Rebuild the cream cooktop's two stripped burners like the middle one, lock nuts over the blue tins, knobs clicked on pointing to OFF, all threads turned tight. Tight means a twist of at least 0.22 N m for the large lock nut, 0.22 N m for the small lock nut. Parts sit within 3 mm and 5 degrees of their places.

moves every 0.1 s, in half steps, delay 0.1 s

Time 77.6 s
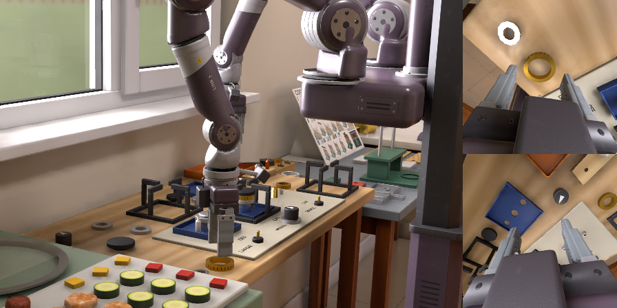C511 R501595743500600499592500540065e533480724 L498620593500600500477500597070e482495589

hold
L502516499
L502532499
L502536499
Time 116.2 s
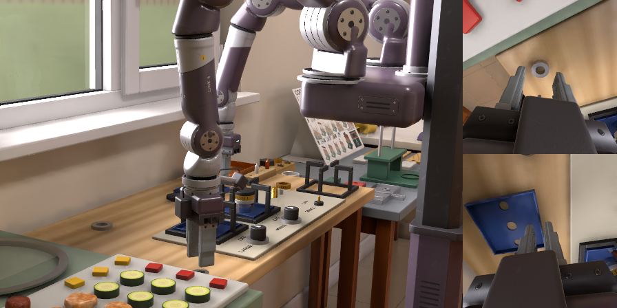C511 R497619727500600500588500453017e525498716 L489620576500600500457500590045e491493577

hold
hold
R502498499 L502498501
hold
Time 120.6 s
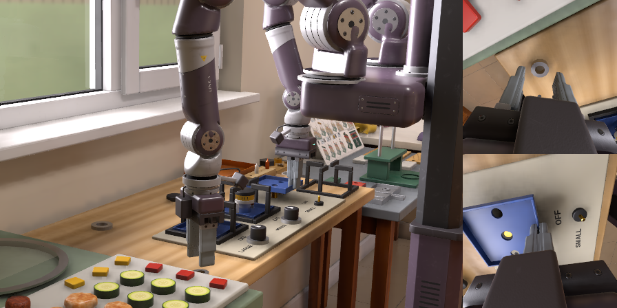C511 R545618713500600500588500452002e533492719 L489620577500600500457500590045e491493577

R504524499
R502522501
R502518501
R502514501
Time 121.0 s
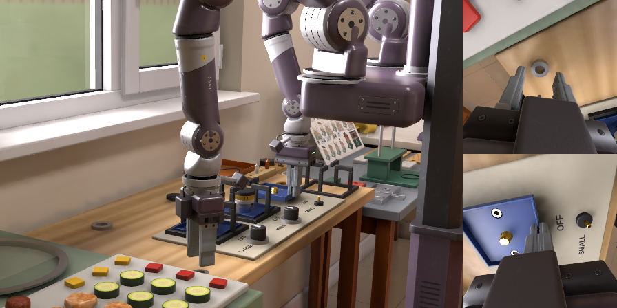C511 R545624713500600500588500452002e532498719 L489620577500600500457500590045e491493577

hold
hold
hold
L502514501
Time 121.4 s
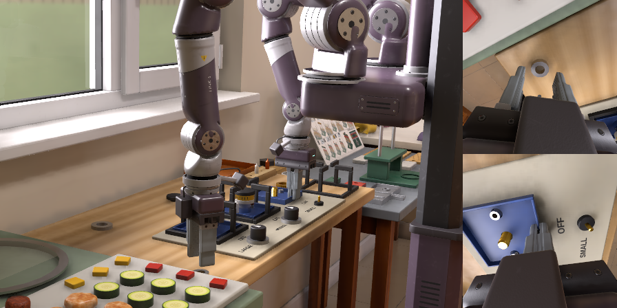C511 R545625713500600500588500452002e532500719 L489620577500600500457500590045e491493577

L502530501
L502534501
L500528500
R502500499 L502516501
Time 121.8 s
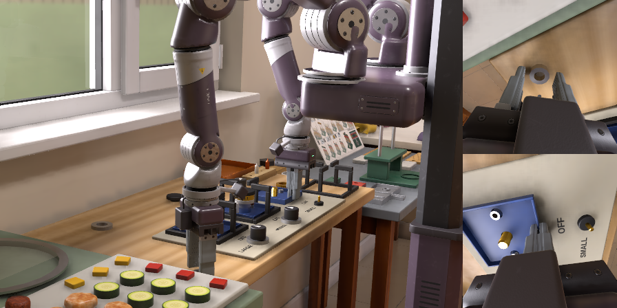C511 R545625713500600500588500452002e532500719 L489626577501600500457500590045e490498577

hold
hold
hold
R502498501500500500510 L502498499500500500460
L502498499500500500460
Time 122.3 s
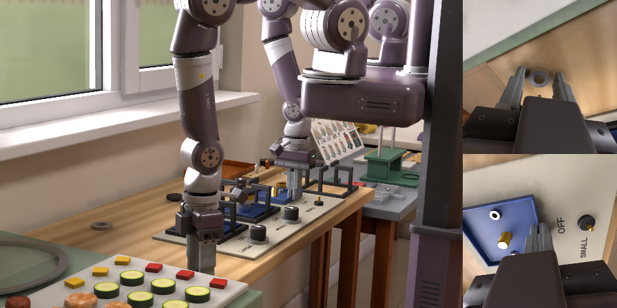C511 R545625713500600500588500452002e532500719 L489627577500600500457500590045e490500577

L502498499501500502460
L502498501501500502490
R502496501 L503494503500500500490
R502478506 L507480517500500500490
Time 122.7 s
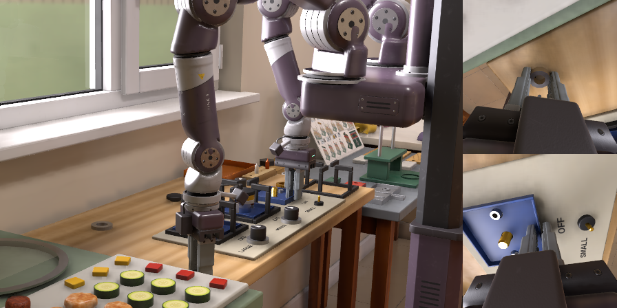C511 R545625713500600500588500452012e532500719 L489627577500600500457500590030e490500577

R498456515500498500500 L512464536
R492450540500496500500 L522456563
R485454564500496500500 L527458582
R481458580498494501500 L530460591500502500500
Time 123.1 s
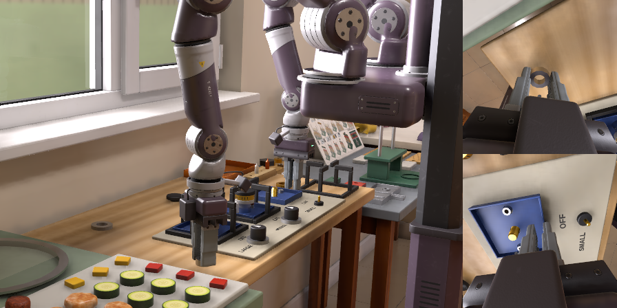C511 R544618717500600500588500453012e534492722 L491621584500600500457500590030e489494584

R478460585498492499500 L530462593
R477462587500492500500 L532462593
R479464587502492499500 L532462591502500499500
R479466587502494499500 L532462591
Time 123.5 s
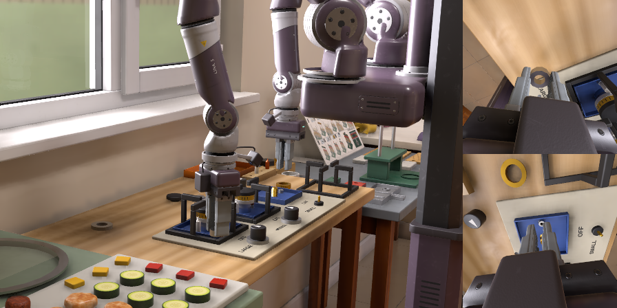C511 R540609736500600499591500458012e543482733 L497613604499600499458501591030e489487604

R475466588500494500500 L530462591
R474470592498492501500 L530464591
R476474592500490500500 L530470593
R477476589502492499500 L531480595
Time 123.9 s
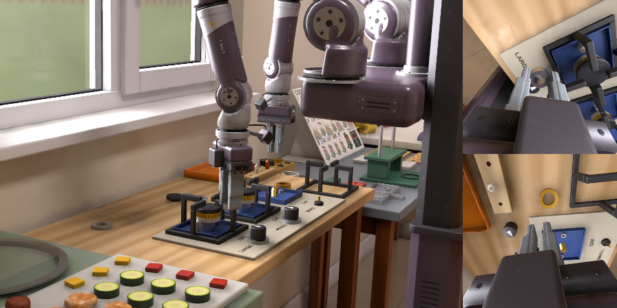C511 R535602755500600499593500463012e548478740 L504605625499600499458501591030e496479628

R475478590502492501500 L531490595502502499500
R476482592501492502500 L531496595
R477484589500492500500 L529498598
R478488579502494499500 L529500598
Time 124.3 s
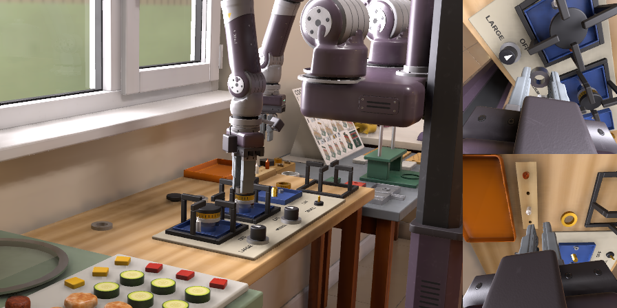C511 R530597775500600499595500468012e552481746 L511602646499600499459500591030e509476648

R484492561502496501500 L529500598
R490494532502496501500 L528498594
L527498590
L527498590500502500500
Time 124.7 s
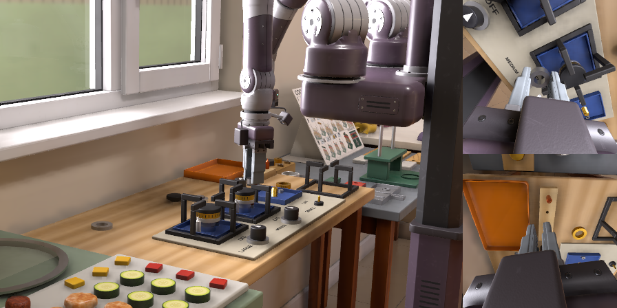C511 R527596789500600499596500472012e552486751 L518602667500600500459500591030e521476660

L528500594
L529500598
L530504600
L529516596
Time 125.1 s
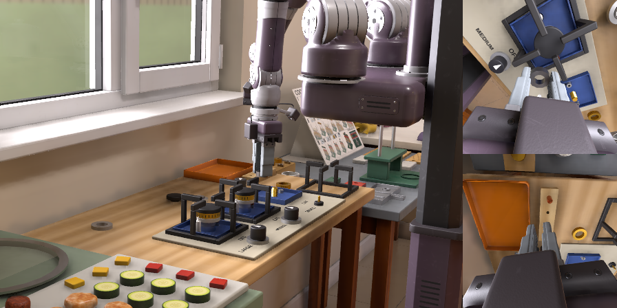C511 R527596789500600500596500472012e552486751 L524602687500600499460501591030e530478668

L527532590
L526544586
L526550584
L523546575
